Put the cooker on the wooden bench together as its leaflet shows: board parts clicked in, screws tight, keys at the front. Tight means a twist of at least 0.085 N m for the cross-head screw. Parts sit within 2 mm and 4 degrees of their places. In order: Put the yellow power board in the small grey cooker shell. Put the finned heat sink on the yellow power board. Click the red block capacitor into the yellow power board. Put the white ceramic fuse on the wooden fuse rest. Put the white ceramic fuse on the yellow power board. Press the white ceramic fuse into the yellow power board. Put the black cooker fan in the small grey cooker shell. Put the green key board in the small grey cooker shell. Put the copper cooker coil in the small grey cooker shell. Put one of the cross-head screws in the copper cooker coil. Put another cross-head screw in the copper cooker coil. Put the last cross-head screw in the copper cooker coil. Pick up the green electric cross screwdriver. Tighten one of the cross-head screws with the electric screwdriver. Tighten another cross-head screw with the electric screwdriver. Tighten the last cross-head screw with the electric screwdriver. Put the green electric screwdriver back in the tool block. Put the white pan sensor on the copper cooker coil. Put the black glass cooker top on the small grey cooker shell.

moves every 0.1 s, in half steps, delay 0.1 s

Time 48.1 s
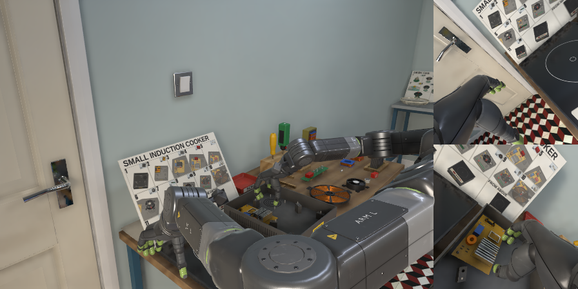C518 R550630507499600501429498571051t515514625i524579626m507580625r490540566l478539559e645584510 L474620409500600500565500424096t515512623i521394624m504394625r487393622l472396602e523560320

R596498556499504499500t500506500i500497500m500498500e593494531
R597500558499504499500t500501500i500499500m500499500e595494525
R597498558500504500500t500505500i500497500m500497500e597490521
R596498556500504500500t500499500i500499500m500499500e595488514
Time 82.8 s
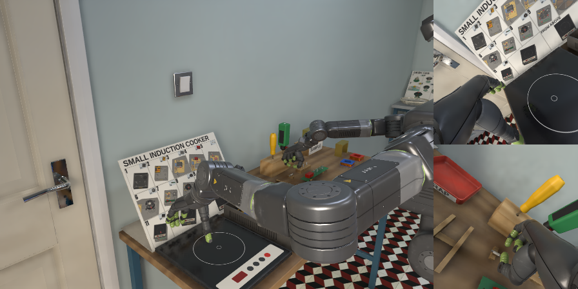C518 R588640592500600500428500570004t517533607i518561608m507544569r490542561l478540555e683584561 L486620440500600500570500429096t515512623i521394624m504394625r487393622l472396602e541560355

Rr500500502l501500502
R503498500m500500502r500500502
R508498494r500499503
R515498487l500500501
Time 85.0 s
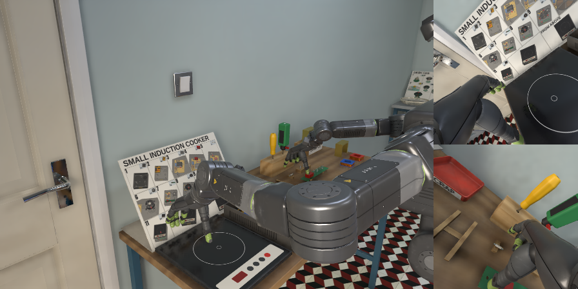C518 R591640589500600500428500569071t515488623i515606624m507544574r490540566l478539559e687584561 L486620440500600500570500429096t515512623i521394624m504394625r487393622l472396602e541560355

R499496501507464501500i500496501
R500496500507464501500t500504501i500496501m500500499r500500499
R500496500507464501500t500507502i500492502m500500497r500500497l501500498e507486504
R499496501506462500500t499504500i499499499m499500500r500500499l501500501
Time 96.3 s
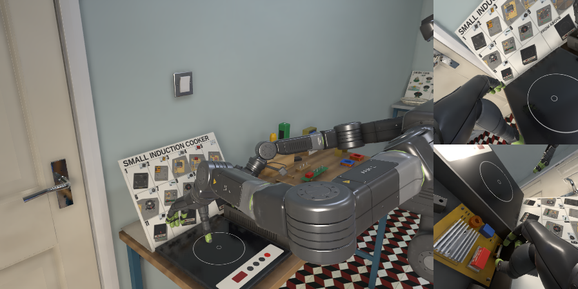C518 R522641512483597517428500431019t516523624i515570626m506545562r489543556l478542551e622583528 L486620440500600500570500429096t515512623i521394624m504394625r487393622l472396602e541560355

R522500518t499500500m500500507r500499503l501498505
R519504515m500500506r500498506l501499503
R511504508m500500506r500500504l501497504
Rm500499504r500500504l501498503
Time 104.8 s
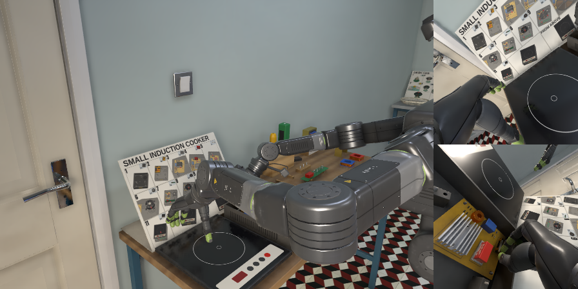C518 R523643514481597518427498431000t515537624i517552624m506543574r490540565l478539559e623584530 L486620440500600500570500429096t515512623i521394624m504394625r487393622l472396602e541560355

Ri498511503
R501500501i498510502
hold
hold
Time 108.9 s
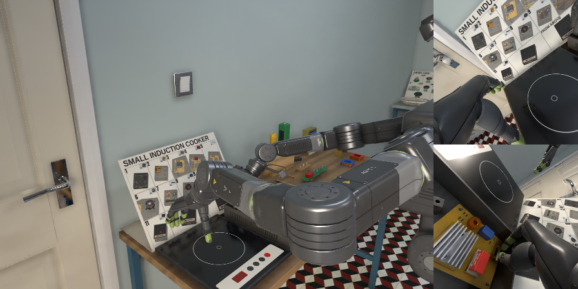C518 R520643510481597518428499431000t514538624i516558626m506543574r490540566l478539560e621583527 L486620440500600500570500429096t515512623i521394624m504394625r487393622l472396602e541560355

Rt508493502
Ri500498499
Rt508492501
hold
Rt508491501
R509504503i500497500
R510506504t504496501i500497499
R511506505t502503500i501494498m500500499r500500499l500500499
Rt502508498i502490496m500500497r500500497l501500497
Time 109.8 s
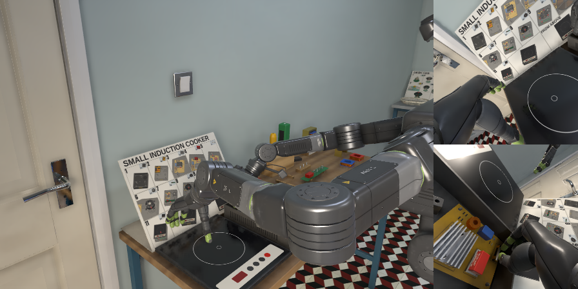C518 R520643510481597518428498431000t515537623i516558626m506543574r490540566l478539560e621584527 L486620440500600500570500429096t515512623i521394624m504394625r487393622l472396602e541560355

Rt502508498
Rt501497501i500498499m500500499r500500499l501500500
Rt501493503i500498500m500500502r500500502l500500502
Rt501491503
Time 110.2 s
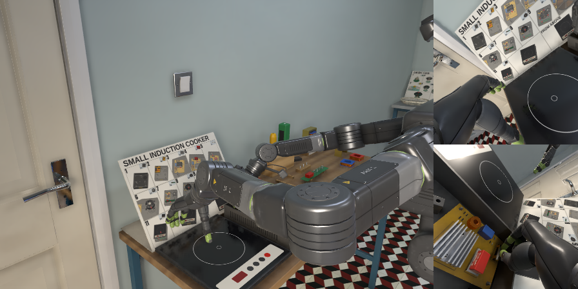C518 R520643511481597517428498431000t514543622i516559626m507544572r490540563l479539557e622584528 L486620440500600500570500429096t515512623i521394624m504394625r487393622l472396602e541560355

Rt502493502i501496500r500500502
R509498505i501496499
R511490508t503492502i501496499
R519486515t503492502
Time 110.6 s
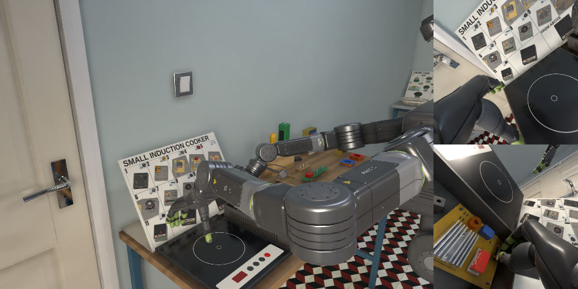C518 R521643511481597517428498431000t514539624i516560626m507544574r490540566l479539559e622584528 L486620440500600500570500429096t515512623i521394624m504394625r487393622l472396602e541560355

R524486521t503495501i500493498
R526490525t500501500i500500499
R525494524t499504499i500502500
R520504519
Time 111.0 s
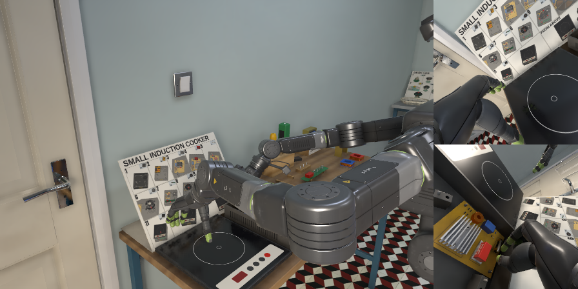C518 R525641515482597518427499431002t516532626i516555625m507544574r490540566l479539559e626583533 L486620440500600500570500429096t515512623i521394624m504394625r487393622l472396602e541560355

R516512512t499503499
R510514507
hold
hold
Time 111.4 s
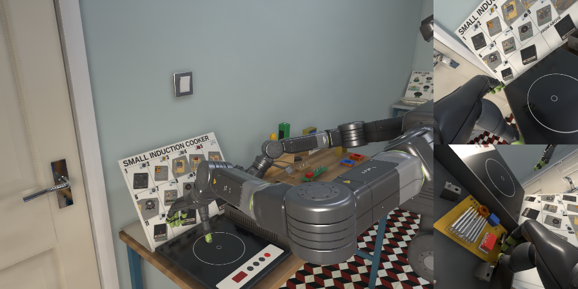C518 R528643518482597518427499431000t515536624i516557625m507544574r490540566l479539559e628585535 L486620440500600500570500429096t515512623i521394624m504394625r487393622l472396602e541560355

hold
R499498496
R496498493
hold
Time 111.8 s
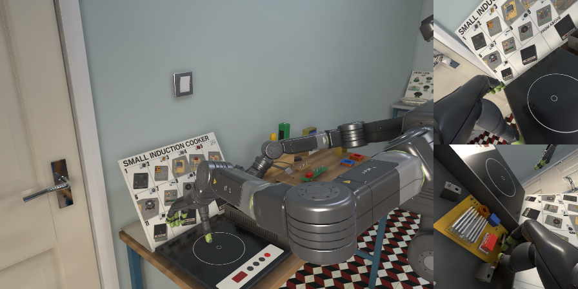C518 R527643517482597518427499431000t515536624i516557625m507544574r490540566l479539559e628585535 L486620440500600500570500429096t515512623i521394624m504394625r487393622l472396602e541560355

hold
Ri499502501
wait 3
R499500499i499503501
R497500497
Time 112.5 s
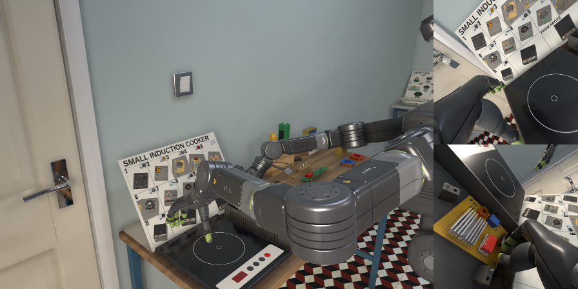C518 R527643517482597518427499431000t515536624i516556625m507544574r490540566l479539559e627585534 L486620440500600500570500429096t515512623i521394624m504394625r487393622l472396602e541560355

hold
Ri499505501
hold
Ri499506501
Ri499507501
hold
Ri498508502
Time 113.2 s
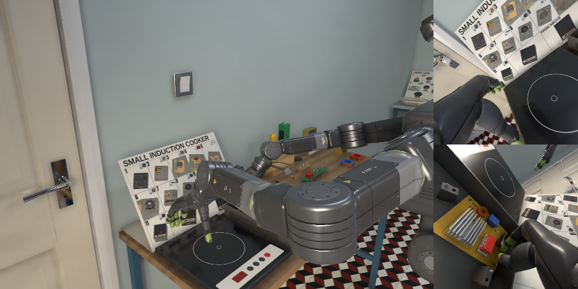C518 R526643517482597518427499431000t515536624i516555625m507544574r490540566l479539559e627585534 L486620440500600500570500429096t515512623i521394624m504394625r487393622l472396602e541560355

R501500496
R500502494
hold
Ri499507502
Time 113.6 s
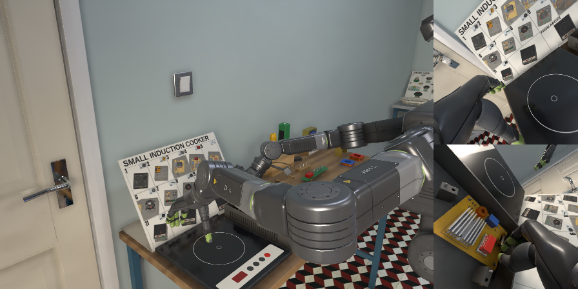C518 R526644517482597518427499431000t515536624i516556625m507544574r490540566l479539559e627585534 L486620440500600500570500429096t515512623i521394624m504394625r487393622l472396602e541560355

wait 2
R500504494i498508502
R498504493
R500504492i498509502
hold
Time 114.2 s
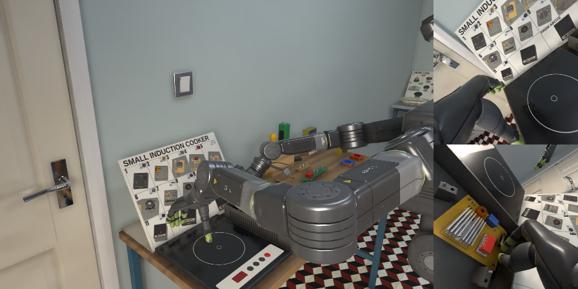C518 R526644517482597518427499431000t515536624i516555625m507544574r490540566l479539559e626585533 L486620440500600500570500429096t515512623i521394624m504394625r487393622l472396602e541560355

hold
Ri498511502
R504498496e499492501
R507488498
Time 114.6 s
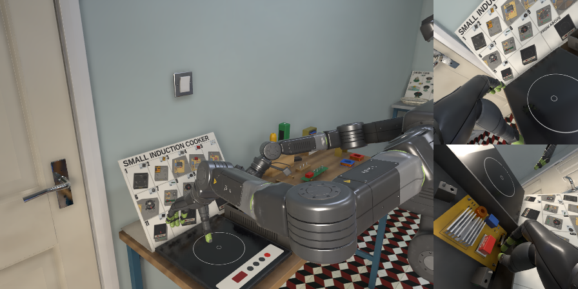C518 R526644517482597518427499431000t515536624i516556625m507544574r490540566l479539559e626584533 L486620440500600500570500429096t515512623i521394624m504394625r487393622l472396602e541560355

R510476501i498511501
R513470504
R513474510i500499500
Ri501493499
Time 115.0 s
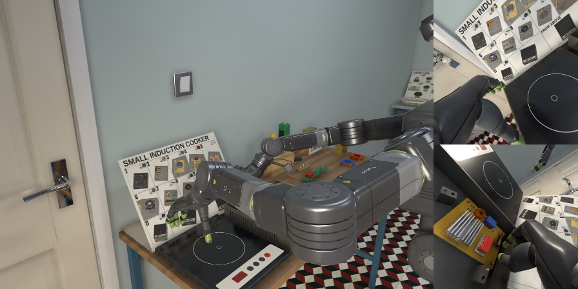C518 R527640517482597518428499431004t515536624i515566627m507544574r490540566l479539559e628582536 L486620440500600500570500429096t515512623i521394624m504394625r487393622l472396602e541560355

Ri501492499
hold
hold
R496498493i500499500
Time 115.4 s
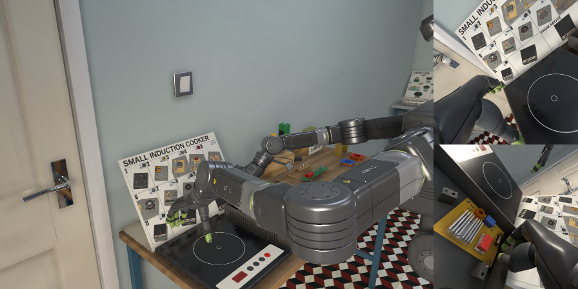C518 R528639518482597518427499431000t515536624i516558626m507544574r490540566l479539559e628582537 L486620440500600500570500429096t515512623i521394624m504394625r487393622l472396602e541560355

R490500487
R488502483
R488504483
R493508490
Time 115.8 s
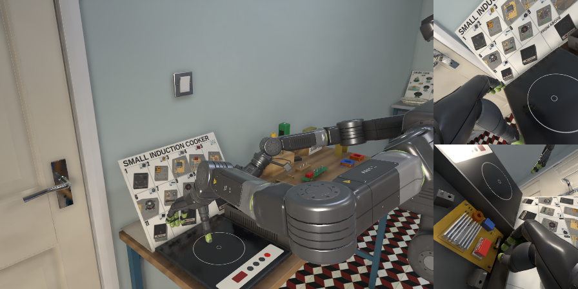C518 R525640515482597518427499431000t515536624i516558626m507544574r490540566l479539559e626582535 L486620440500600500570500429096t515512623i521394624m504394625r487393622l472396602e541560355

R498510493
R501508499
hold
hold
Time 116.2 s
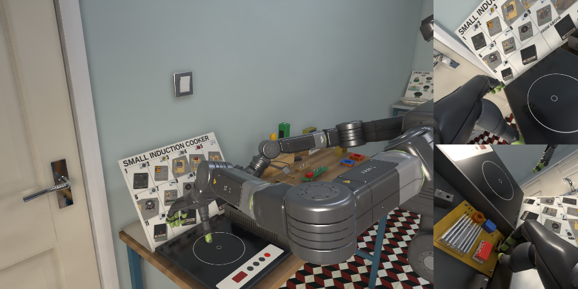C518 R524642514482597518427499431000t515536624i516558626m507544574r490540566l479539559e625583532 L486620440500600500570500429096t515512623i521394624m504394625r487393622l472396602e541560355

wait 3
R503496500
hold
R503496500
hold
hold
R503500500
R503502500
R501504499
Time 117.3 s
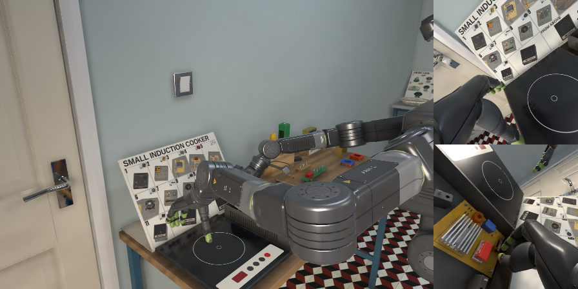C518 R524642514482597518427499431000t515536624i516558626m507544574r490540566l479539559e625583532 L486620440500600500570500429096t515512623i521394624m504394625r487393622l472396602e541560355

R501502499
R503502500
hold
hold
hold
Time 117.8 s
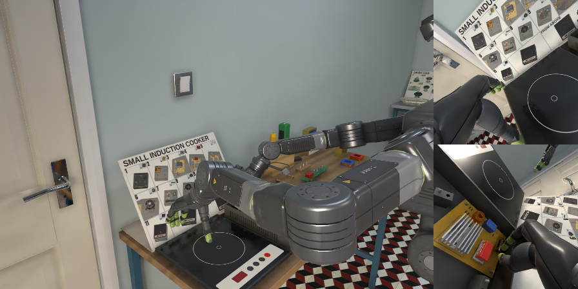C518 R524643514482597518427499431000t515536624i516558626m507544574r490540566l479539559e625584532 L486620440500600500570500429096t515512623i521394624m504394625r487393622l472396602e541560355

hold
Ri500499499
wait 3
R504496499
R506494497i500498500
hold
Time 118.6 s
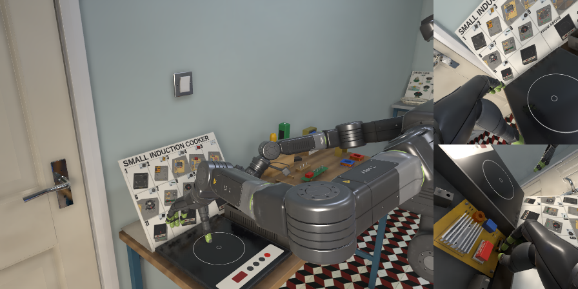C518 R524643514482597518427499431000t515536624i516558625m507544574r490540566l479539559e625584532 L486620440500600500570500429096t515512623i521394624m504394625r487393622l472396602e541560355

R504498496
R504502499
R503506500
R503508503
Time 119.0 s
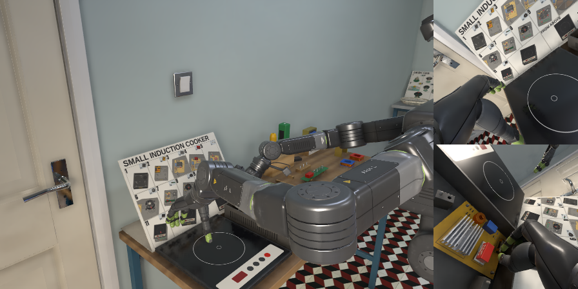C518 R525642513482597518428499431000t515536624i516556625m507544574r490540566l479539559e625584532 L486620440500600500570500429096t515512623i521394624m504394625r487393622l472396602e541560355

R503508503i500501500
hold
Ri500502501
hold
Ri499503501
R504508504i499504501
hold
Ri499505501
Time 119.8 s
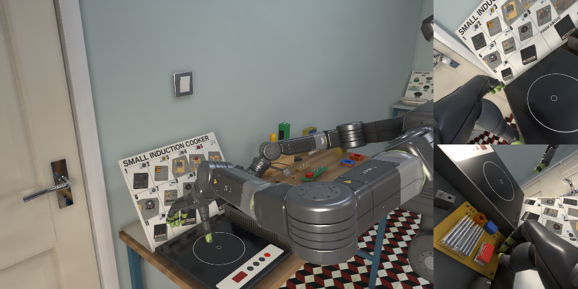C518 R525643513481597517428498431000t515536624i516555625m507544574r490540566l479539559e625584532 L486620440500600500570500429096t515512623i521394624m504394625r487393622l472396602e541560355

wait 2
R501510504i499505502
R501512504
Ri499506502
hold
Ri499507502
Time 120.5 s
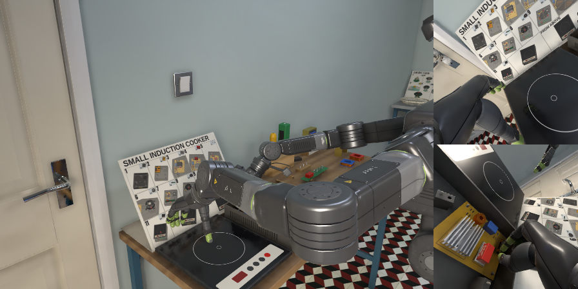C518 R524643513481597517428498431000t515536624i516555625m507544574r490540566l479539559e625584532 L486620440500600500570500429096t515512623i521394624m504394625r487393622l472396602e541560355

hold
Ri499508502
hold
Ri499509502
hold
Ri499509502
R501516504i498510502
R500518506
hold
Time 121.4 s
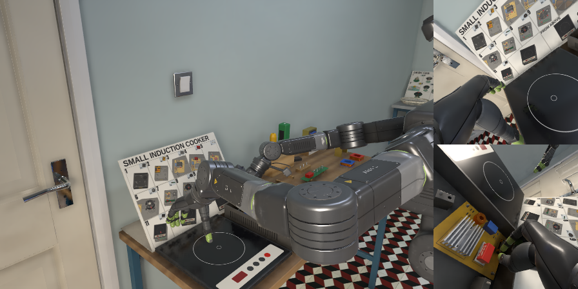C518 R524643513481597517428498431000t515536624i516555625m507544574r490540566l479539559e625584532 L486620440500600500570500429096t515512623i521394624m504394625r487393622l472396602e541560355

Ri498511502
Ri498512502
hold
Ri498512502
Ri498513503
hold
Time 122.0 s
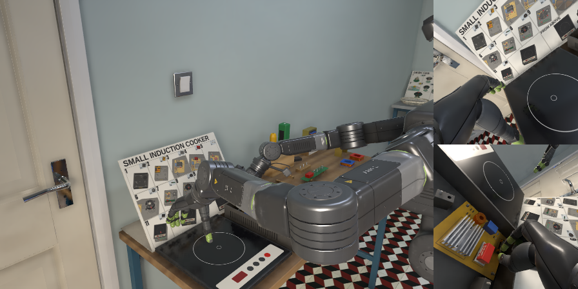C518 R524643513481597517428498431000t515536624i516556624m507544574r490540566l479539559e625584531 L486620440500600500570500429096t515512623i521394624m504394625r487393622l472396602e541560355

hold
R507496501501502499500i498513503
R511476497500506497500
R510468498497518497500
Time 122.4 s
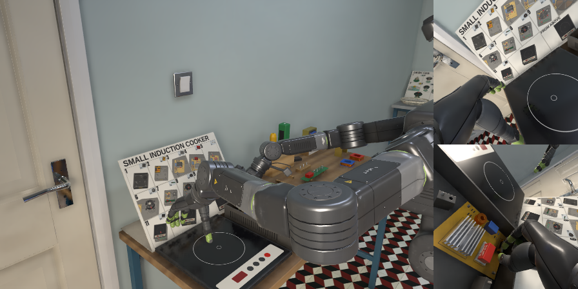C518 R525642513482597518427499432003t515536624i515566627m507544574r490540566l479539559e625584532 L486620440500600500570500429096t515512623i521394624m504394625r487393622l472396602e541560355

R513470501496528496500i501493499e507470521
R514480503494534494500i501490498
R513486504494536494500i501490498
R511494505493536496500
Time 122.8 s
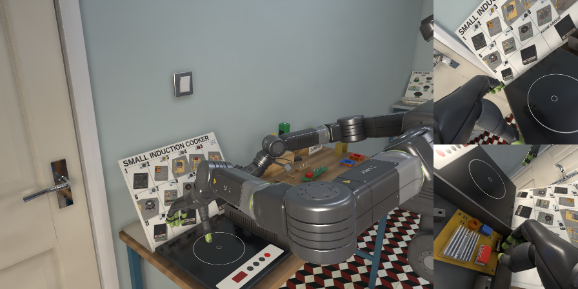C518 R527637513488598517415499447001t515536624i515561626m507544574r490540566l479539559e627579537 L486620440500600500570500429096t515512623i521394624m504394625r487393622l472396602e541560355

R510494507493538496500
R510496507494538494500
R510496504494536494500
R511496505494536494500
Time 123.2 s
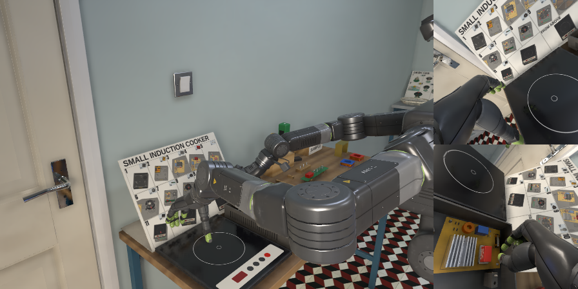C518 R529637515497599515404501471000t515536624i516558625m507544574r490540566l479539559e628577538 L486620440500600500570500429096t515512623i521394624m504394625r487393622l472396602e541560355

R510496507493536496500
R509498508493536496500e493492496
R510498507493536493500
R510498507493536493500
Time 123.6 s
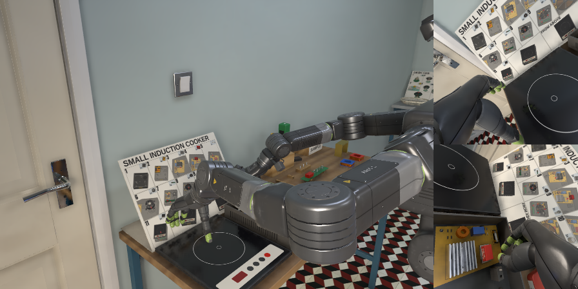C518 R531637516504599509400504500000t515536624i516558625m507544574r490540566l479539559e627576538 L486620440500600500570500429096t515512623i521394624m504394625r487393622l472396602e541560355

R510498507494536494500
R510498507494536494500
R510498507494536494500
R511498508493536496500
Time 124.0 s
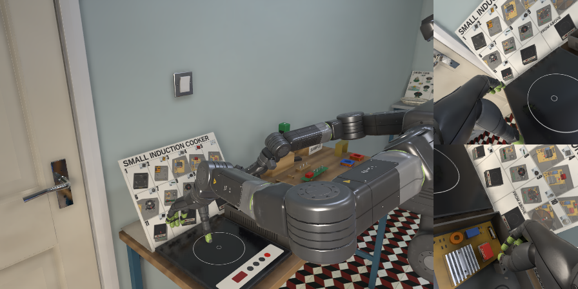C518 R533637517510599504403509522000t515536624i516558625m507544574r490540566l479539559e627576537 L486620440500600500570500429096t515512623i521394624m504394625r487393622l472396602e541560355

R511498505493536496500
R513498507494536494500
R511498508494534494500
R511498508494536494500e488494489
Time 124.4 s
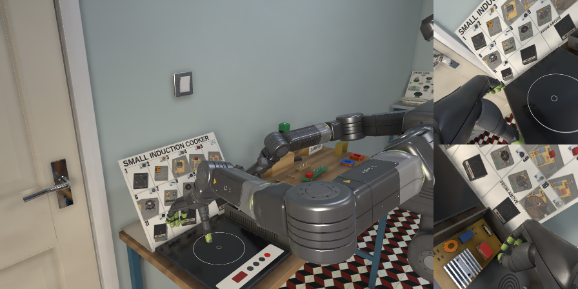C518 R535637518513599496412513545000t515536624i516558625m507544574r490540566l479539559e626577536 L486620440500600500570500429096t515512623i521394624m504394625r487393622l472396602e541560355

R511498508494536494500e484492488
R510496507494536494500
R510498507494532494500
R509498505496520496500
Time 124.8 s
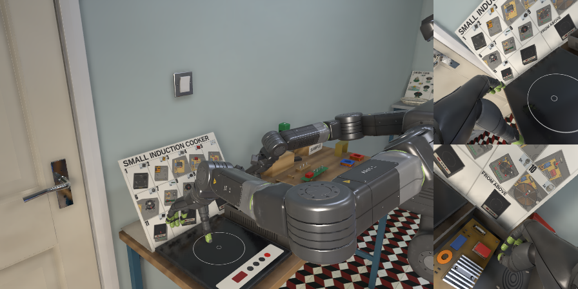C518 R537637520515598488427519566000t515536624i516558625m507544574r490540566l479539559e624576534 L486620440500600500570500429096t515512623i521394624m504394625r487393622l472396602e541560355

R506498503499508499500
hold
hold
R500496497503486503500
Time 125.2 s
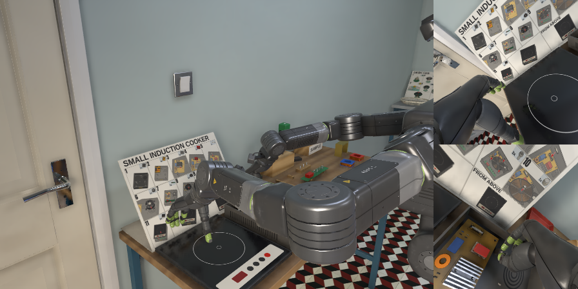C518 R537637520515598486431521570000t515536624i516558625m507544574r490540566l479539559e623576533 L486620440500600500570500429096t515512623i521394624m504394625r487393622l472396602e541560355

R497496494506470506500
R497496494506462506500
R497496494506462506500
R497496494507462507500
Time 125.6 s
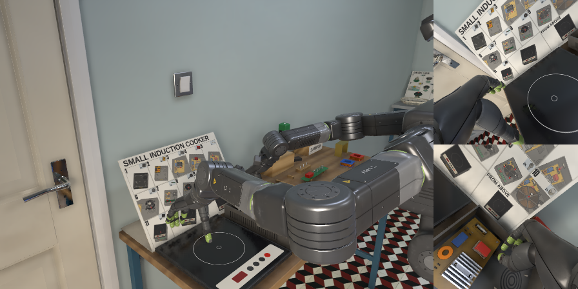C518 R536637520515599492418517555000t515536624i516558625m507544574r490540566l479539559e625576535 L486620440500600500570500429096t515512623i521394624m504394625r487393622l472396602e541560355

R497496494507462507500
R497496497507462507500
R497496494506462506500e506494508
R497496494506462506500
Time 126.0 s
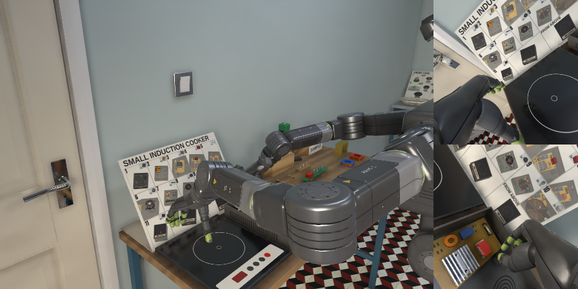C518 R535636519511599501406510532000t515536624i516558625m507544574r490540566l479539559e627577537 L486620440500600500570500429096t515512623i521394624m504394625r487393622l472396602e541560355

R496496496507462507500
R499498496507464507500
R499498496506462506500
R499496496506462506500
